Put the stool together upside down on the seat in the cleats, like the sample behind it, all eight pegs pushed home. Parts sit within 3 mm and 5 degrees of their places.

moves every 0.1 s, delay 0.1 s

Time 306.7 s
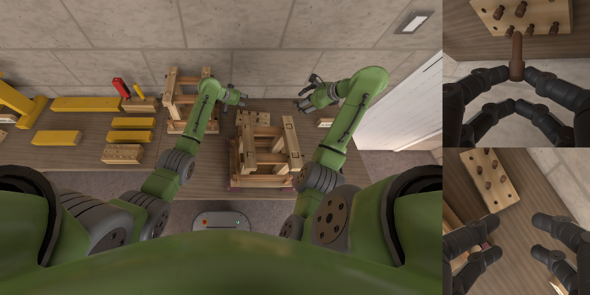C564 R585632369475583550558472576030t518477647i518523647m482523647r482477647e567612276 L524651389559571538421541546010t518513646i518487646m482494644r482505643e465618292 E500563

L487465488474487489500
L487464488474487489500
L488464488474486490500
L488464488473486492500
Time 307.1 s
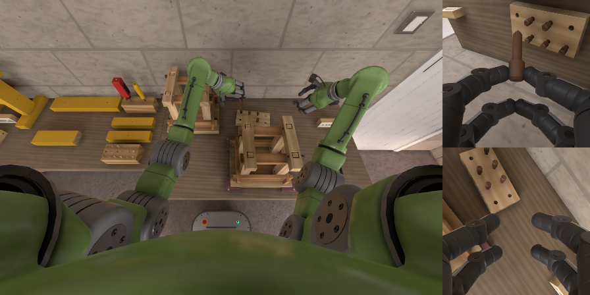C564 R585632369475583550558472576030t518477647i518523647m482523647r482477647e567612276 L520637384564573524424564511010t518513646i518487646m482494644r482505643e463610296 E500563

L487465486473487493500
L486467482473487493500
L483470474472487494500
L481474465472487495500
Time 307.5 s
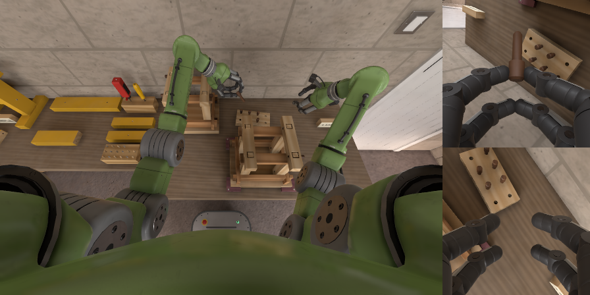C564 R585632369475583550558472576030t518477647i518523647m482523647r482477647e567612276 L514623376568573509432567471010t518513646i518487646m482494644r482505643e460599297 E500563

L479481453473487496500
L478490445474488497500e488497470
L479504443473488499500e490509470
L481518446472489501500
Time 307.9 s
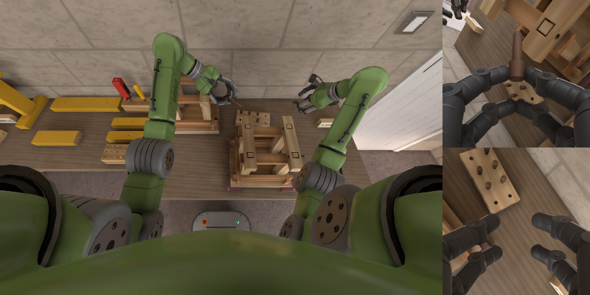C563 R585632369475583550558472576030t518477647i518523647m482523647r482477647e567612276 L506619356570571496444552436010t518513646i518487646m482494644r482505643e455599285 E500563

L485533454471488502500
L489542461471488503500
L492551466471489504500
L493555469472489505500
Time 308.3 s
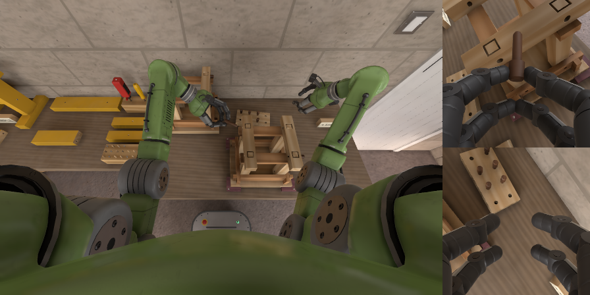C563 R585632370475583550558472576030t518477647i518523647m482523647r482477647e567612277 L501635338570569480456519412010t518513646i518487646m482494644r482505643e453602274 E500563

L494557471472488506500
L494558470472488507500
L495556471473489507500
L495557471474489509500
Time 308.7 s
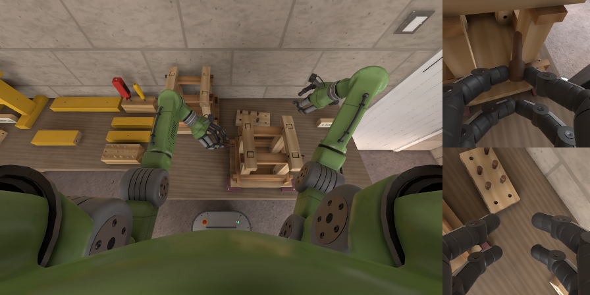C563 R585632370475583550558472576030t518477647i518523647m482523647r482477647e567612276 L499659326568564464472478407010t518513646i518487646m482494644r482505643e452607272 E500563

L495557472474489510500
L494556471474490510500
L495551474477491510500
L498545477480492509500
